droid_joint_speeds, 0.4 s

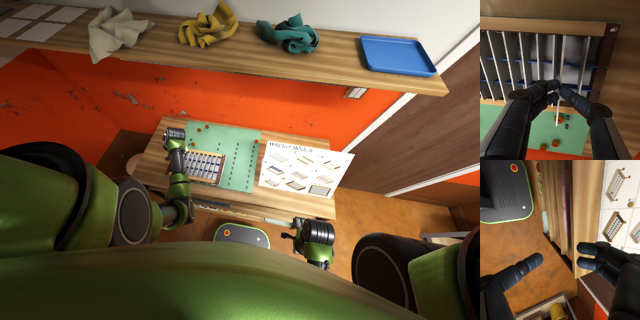R joints 1 -49 140 0 -109 -1, 186 -222 971, 38 0 -93, 93 -1 38, 45, tips 0 -32 130, 12 31 130, -12 30 130. L joints 22 6 91 -32 -82 -114, 478 434 922, 1 -8 -100, 4 100 -8, 0, tips 0 7 145, 12 -8 146, -12 -8 146. Torso joints 768. Base. Camera 94 12 1754, 45 8 -89, 18 -98 0

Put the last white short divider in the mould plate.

[0.00, 0.00, 0.00, 0.00, 0.00, 0.00, 0.64, 0.000, 0.000, 0.000, 0.000, 0.000, 0.000, 0.000, 0.000, 0.000, 0.01, -0.01, -0.05, 0.00, 0.05, 0.02, 1.00, 0.000, 0.000, 0.000, 0.000, 0.000, 0.000, 0.000, 0.002, -0.001, 0.000, 0.000, 0.000, 0.000]
